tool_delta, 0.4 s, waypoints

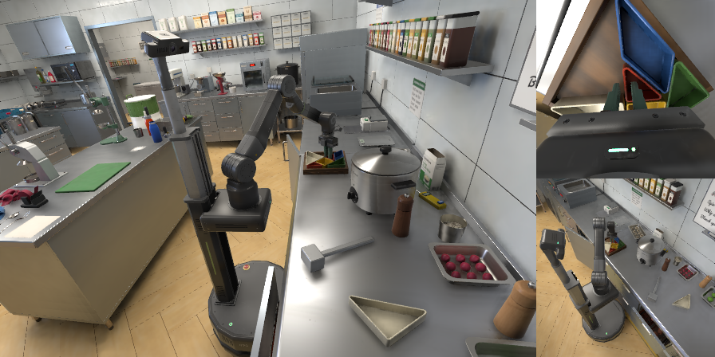R 287 661 1411, 0 100 0, 58 0 -81, 20. Base. Camera 715, -5 48 88, 99 11 0

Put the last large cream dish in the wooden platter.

R498502485500500500500
